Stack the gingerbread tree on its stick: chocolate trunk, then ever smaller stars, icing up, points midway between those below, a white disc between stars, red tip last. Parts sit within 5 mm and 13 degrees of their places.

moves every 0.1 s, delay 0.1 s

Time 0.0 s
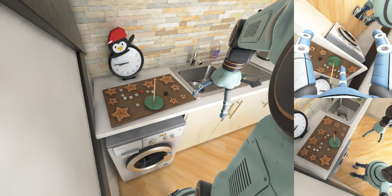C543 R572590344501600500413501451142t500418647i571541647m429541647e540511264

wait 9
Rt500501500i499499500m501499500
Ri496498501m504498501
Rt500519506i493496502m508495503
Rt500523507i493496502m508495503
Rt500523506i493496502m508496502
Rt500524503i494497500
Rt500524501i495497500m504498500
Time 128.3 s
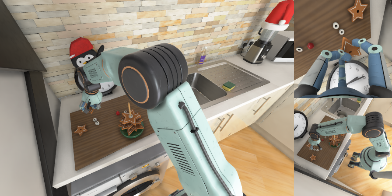C543 R430623364470594514415467540038t500513625i531515648m469514648e510529298

R543466492499485500500
R543467492500485499500
R542467493500485499500
R542468493499485500500
R544470493499484500500
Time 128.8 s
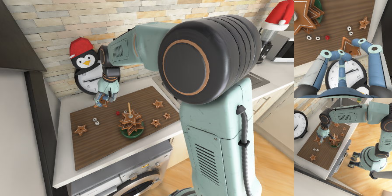C543 R451606360468594507407467517038t500513625i531515648m469514648e523520290

R546474492500484499500
R548485492500484499500
R548496492499484499500
R540504494499486500500
R528508496500490500500
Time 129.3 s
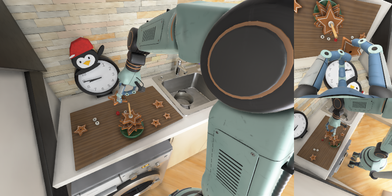C543 R477596356467594497406467489038t500513625i531515648m469514648e534515281

R515507498500495499500
R505503499
hold
hold
R501504501500499500500
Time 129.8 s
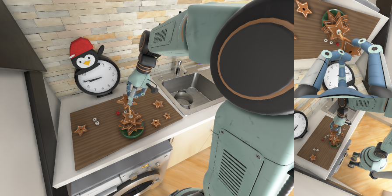C543 R484598354468595494407468481038t500513625i531515648m469514648e536514280

R502508502500498500500
R502509502500498500500
R501507501
R500507500
R500509500
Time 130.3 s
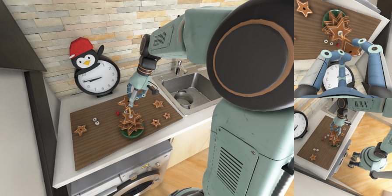C543 R485602355468595493408468479038t500513625i531515648m469514648e535515282

R500514500
R500520500
R500529500
R500535500
R500535500
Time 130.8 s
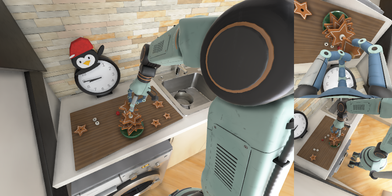C543 R485611355468595493408468479038t500513625i531515648m469514648e534516285

R500529500
R500522500
R501513500
R501506500
R500501500
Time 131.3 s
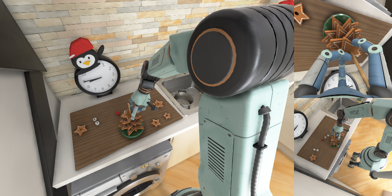C543 R485625355468595493408468479038t500513625i531515648m469514648e532519291

hold
hold
Ri511506500m489506500
Ri512507500m488507500
Ri513507500m487507500
Rt500500501i509506499m491506499
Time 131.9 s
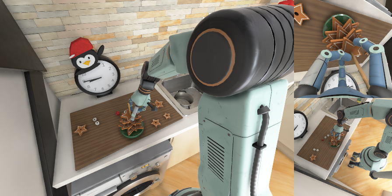C543 R485626355468595493408468479047t500513625i537518649m463517649e532519291

Ri502503499m499503499
Rt500500502i498501499m502502499
Rm503501499
Rt500499502i497500499m502501499
hold
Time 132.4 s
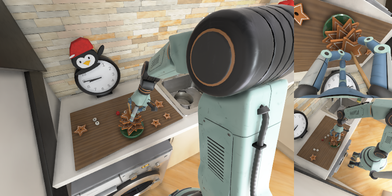C543 R485626355468595493408468479056t500513627i542523647m458523647e532519291

Rt500500498
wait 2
R505492501t500475507i482490489m518490489
R511483503t500464508
R516482509501497500500t500469505i484491488m516491488
R516486515501492500500t500482501i493496493m507496493
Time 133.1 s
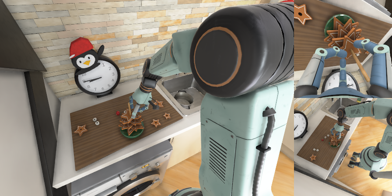C543 R488621356468595493408468478031t500487633i525515638m474515638e533518289

R506491520502487499500
R492495521503484498500
R484496522504482497500
R483496522504481497500
R484497522504482498500
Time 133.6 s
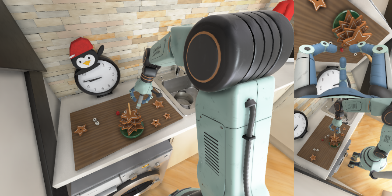C543 R488617366473596490415472455032t500476632i521512633m479512633e531521296

R484498521504482498500
R485500519504481498500
R486502518504481498500
R488505516504482498500
R490508514504482498500
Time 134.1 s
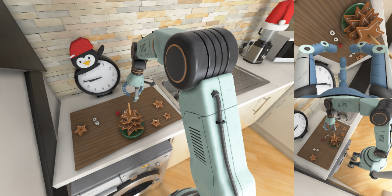C543 R479617377482598489438480424032t500476633i521512633m479512633e523530308

R491512511504482498500
R492514509504482498500
R494517507504481498500
R496520505504482498500
R497523503504482498500
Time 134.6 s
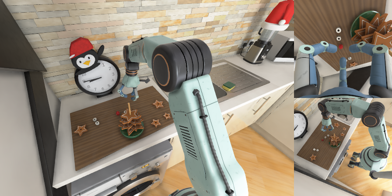C543 R475624382490599491467488406032t500476633i521512633m479512633e518536314

R499525502504482498500
R500527501504481498500
R500528500504482498500
R499528499504482498500
R500526499504482498500
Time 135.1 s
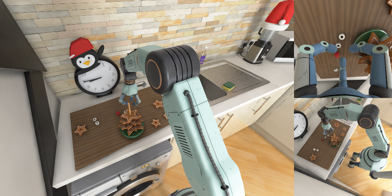C543 R475639383497600495501495400032t500476633i521512633m479512633e514540316

R500525500504483498500
R500523500503485498500
R500514500502491499500
hold
hold
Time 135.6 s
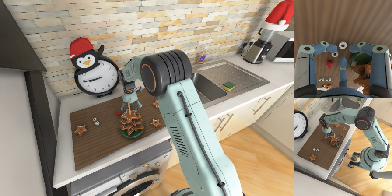C543 R475649383500600500526500403032t500476633i521512633m479512633e513542318

hold
R499510500
R499520500
R499520500
R500514500
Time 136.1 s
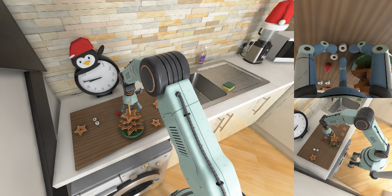C543 R475655383500600500526500403032t500476633i521512633m479512633e511545320

R500507500
R500502500
hold
hold
Rt500505500i496497500m505498500
hold
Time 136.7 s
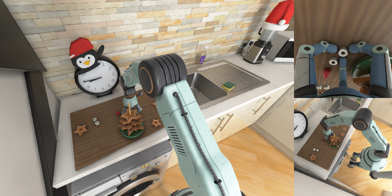C543 R475657383500600500526500403032t500476633i521512633m479512633e511546320

Ri496497500m504497500
Rt500503500i495497500m504497500
Rt500503500i495498500m504497500
Rt500503500i495498500m505498500
Rt500499500i499500500m501500500
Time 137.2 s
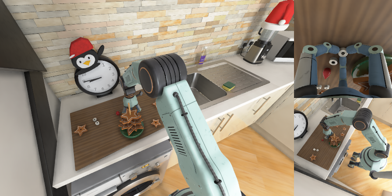C543 R475657383500600500526500403018t500482633i514508633m485508633e511546320

Rt500501498i497498497m503498497
Rt500502498i496497496m504498496
Rt500503498i495497496
Ri495498498m504498498
Rt500503499
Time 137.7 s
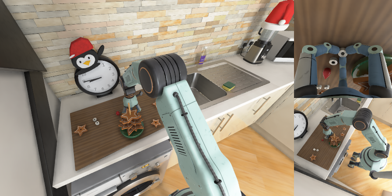C543 R475657383500600500526500403017t500482632i514508632m486508632e511546320

hold
hold
R500499500
R500496500
R500490500
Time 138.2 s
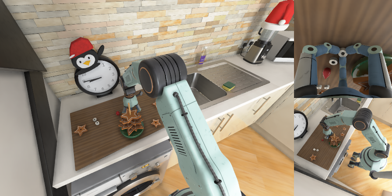C543 R475657383500600500526500403017t500483632i514508633m485508632e511546320

R500480499500501500500
R501470496500502500500
R501461491500505500500i496497497
R502456486500508500500
R502453484499509500500
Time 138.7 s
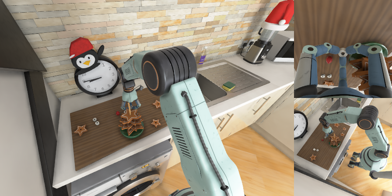C543 R475642381500600501520501402017t500483632i514508633m486508632e514539315

R502454484499509500500
R502454484500510499500
R503454484500510499500
R503456481499510500500
R503458478499510500500
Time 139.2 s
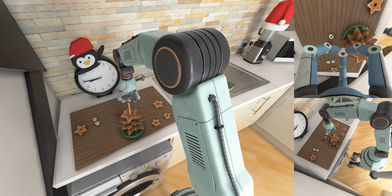C543 R476617372500600501502501400016t500483632i514508632m486508632e520527302

R504465470499510500500
R505475464499511500500
R504488466499509500500
R504496474500506499500
R502500487
